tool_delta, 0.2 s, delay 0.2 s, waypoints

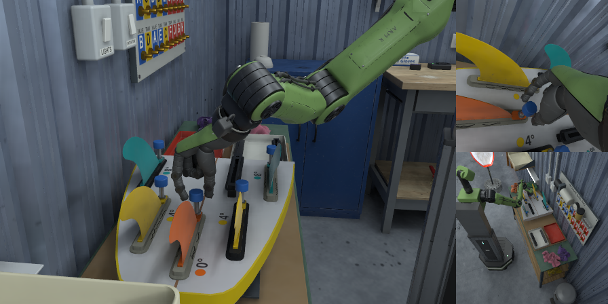R -51 328 641, 0 100 0, -81 0 58, 4, tips -2 34 124, 31 62 125, 7 44 70, -10 42 62. Base. Camera 485, 0 36 93, 100 -1 0

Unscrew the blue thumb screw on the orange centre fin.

R501500499499501501513t517492500i484507500m500500499r500500500 B501500500
